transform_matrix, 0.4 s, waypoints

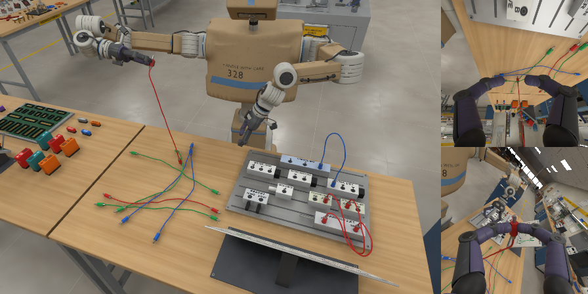R 392 -294 480, 5 98 -20, 78 9 63, 6, tips 0 -12 129, 0 11 130. L 386 -7 174, 2 -46 -89, 100 4 0, 31, tips 0 24 130, 0 -23 131. Base. Camera 1177 97 871, -72 -16 -68, -19 98 -4
right matrix: -0.630 0.775 0.048 0.392 0.185 0.090 0.979 -0.294 0.754 0.626 -0.200 0.480; gripper: 0.006; thumb: 0.000 -0.012 0.129; index: 0.000 0.011 0.130
left matrix: -0.038 0.999 0.017 0.386 0.886 0.042 -0.462 -0.007 -0.462 -0.003 -0.887 0.174; gripper: 0.031; thumb: 0.000 0.024 0.130; index: 0.000 -0.023 0.131
base: 0.000 0.000 0.000

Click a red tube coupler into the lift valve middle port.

right matrix: -0.658 0.704 -0.268 0.367 -0.031 0.330 0.943 -0.159 0.753 0.629 -0.195 0.528; gripper: 0.000; thumb: 0.000 0.002 0.120; index: 0.000 -0.012 0.113
left matrix: -0.039 0.999 0.017 0.386 0.886 0.042 -0.461 -0.006 -0.462 -0.003 -0.887 0.174; thumb: 0.000 0.024 0.131; index: 0.000 -0.024 0.131
